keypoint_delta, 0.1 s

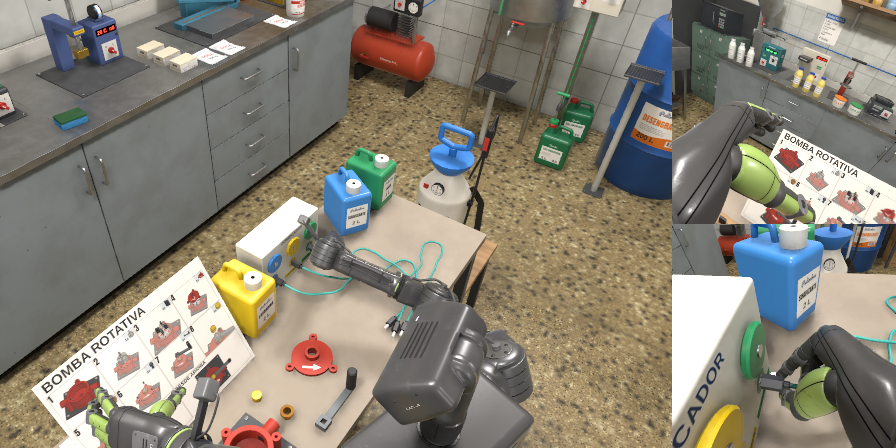R -10 1120 1147, -44 79 42, 69 0 73, 0, tips 4 39 122, 15 60 127, 7 45 63, -10 42 56, -22 42 51. L -267 773 462, -26 52 82, 97 18 19, 96, tips 15 12 123, 21 -106 124, 4 -106 125, -13 -107 122, -28 -104 102. Base. Camera 1180, 3 66 75, 100 -4 0

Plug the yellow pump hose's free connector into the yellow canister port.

R487500502493498496499499503t513514496i505475490m500500500r500500501l500500500 L499500500501500500501501500 B500500500
